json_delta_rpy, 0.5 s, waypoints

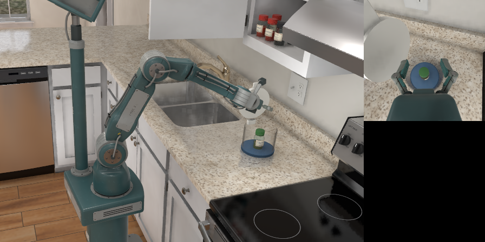R 667 -69 213, 85 27 -46, 31 -95 1, 63. Camera -442 -1406 930, 43 79 -43, 89 -45 6

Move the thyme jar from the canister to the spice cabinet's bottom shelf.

{"arm": {"position": {"x": -21.4, "y": -1.6, "z": -64.1}, "rotation": {"roll": -11.3, "pitch": 30.4, "yaw": -3.0}}}
